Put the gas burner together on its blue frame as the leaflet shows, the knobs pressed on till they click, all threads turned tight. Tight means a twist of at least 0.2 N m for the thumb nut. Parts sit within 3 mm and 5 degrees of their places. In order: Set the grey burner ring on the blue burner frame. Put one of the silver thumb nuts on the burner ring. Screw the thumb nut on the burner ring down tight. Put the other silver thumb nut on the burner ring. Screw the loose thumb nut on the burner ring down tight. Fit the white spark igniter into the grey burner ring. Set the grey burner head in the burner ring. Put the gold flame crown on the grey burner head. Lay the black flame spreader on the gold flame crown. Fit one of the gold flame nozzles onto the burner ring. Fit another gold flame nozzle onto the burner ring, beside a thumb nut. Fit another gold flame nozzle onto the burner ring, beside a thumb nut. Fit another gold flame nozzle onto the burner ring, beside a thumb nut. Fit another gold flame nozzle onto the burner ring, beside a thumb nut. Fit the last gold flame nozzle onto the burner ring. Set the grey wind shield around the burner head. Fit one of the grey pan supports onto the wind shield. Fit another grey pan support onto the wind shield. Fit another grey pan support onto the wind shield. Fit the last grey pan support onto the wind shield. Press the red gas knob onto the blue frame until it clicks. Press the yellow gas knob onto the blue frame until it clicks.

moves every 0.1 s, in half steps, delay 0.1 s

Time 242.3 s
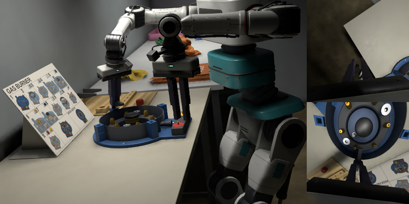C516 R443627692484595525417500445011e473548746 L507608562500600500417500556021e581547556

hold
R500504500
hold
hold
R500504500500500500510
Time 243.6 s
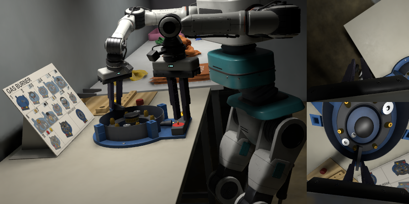C516 R443628692483595526417500445021e473549745 L507608562500600500417500556021e581547556

R480444542504484502500e507462540
R466460566505474504500
R455490581507468505500
R445512589508466506500
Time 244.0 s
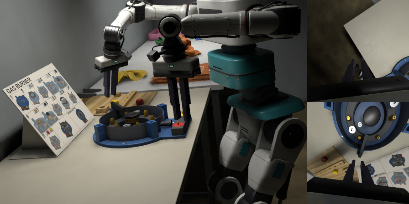C516 R438618702477594525425499433021e475543754 L507608562500600500417500556021e581547556

R437516586507466505500
R434516583506468507500
R431514579506470507500
R428514576506470507500
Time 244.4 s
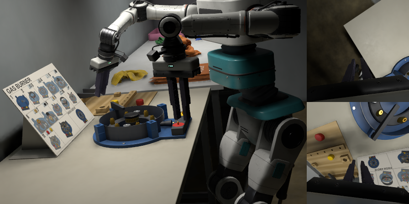C516 R424622720467592522444500417021e477544770 L507608562500600500417500556021e581547556

R425514575504472506500
R423512574503474508500
R420510570503476508500
R422512567502476505500e510510522
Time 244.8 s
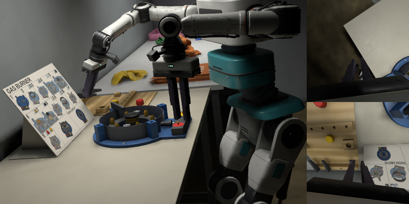C516 R407625736459589517462500407021e481548781 L507608562500600500417500556021e581547556

R422516565502476505500e505512513
R434520552501480507500
R456526536502488505500
R477522518501494503500
